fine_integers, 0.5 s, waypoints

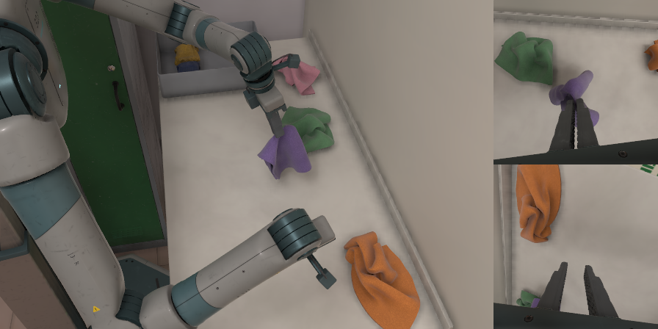R 532 -353 150, 28 37 -88, -95 -5 -32, 30. L 587 -35 209, 27 2 -96, 9 -100 0, 5. Base. Camera 258 -855 1029, 20 65 -73, 95 -30 -1
53185,-35302,15022,-19797,17703,576,3036,58700,-3546,20886,-30967,-1392,-4352,520,0,0,0

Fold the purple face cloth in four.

53180,-35305,15023,-19818,17703,569,3036,58702,-3553,20890,-30964,-1391,-4366,718,-1,-10,-1
